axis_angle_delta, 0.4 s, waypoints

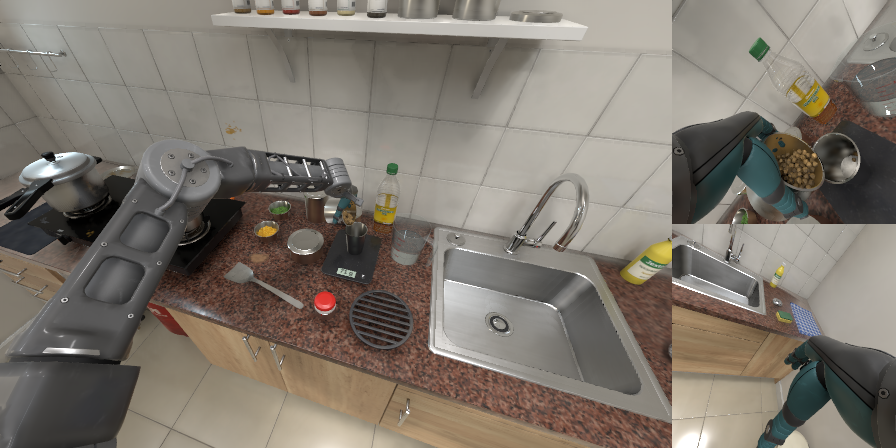R 397 -497 1038, 0 0 -100, 100 0 0, 96, tips 15 -12 123, 21 106 124, 4 106 125, -13 107 122. L 689 531 989, -7 20 -98, -95 -30 1, 80, tips 16 3 125, 21 -91 126, 3 -92 125, -13 -91 121. Base. Head 47 42. Camera 217 61 1538, 51 54 -67, 73 -68 0

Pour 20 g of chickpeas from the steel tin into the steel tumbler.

right position: 0.0 0.0 0.0
left position: -2.1 2.6 0.2; rotation: -0.03 -0.03 1.00 2.5; gripper: 6.5; thumb: -0.2 -3.7 0.0; index: 0.0 2.1 -0.1; middle: 0.0 1.6 -0.2; ring: 0.0 0.6 0.0
base: 0.0 0.0 -1.9
